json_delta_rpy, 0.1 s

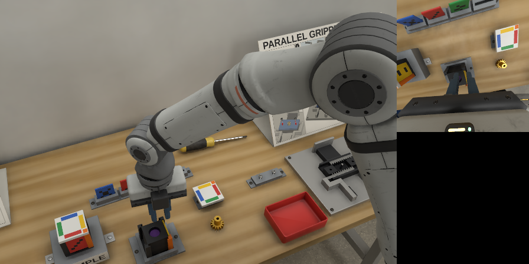R 352 384 892, -1 0 -100, 5 -100 0, 18. Camera -118 400 1584, 70 -15 -69, -21 -98 0

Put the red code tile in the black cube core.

{"arm": {"position": {"x": 17.9, "y": 7.4, "z": 0.8}, "rotation": {"roll": 0.0, "pitch": 0.0, "yaw": -10.3}}}
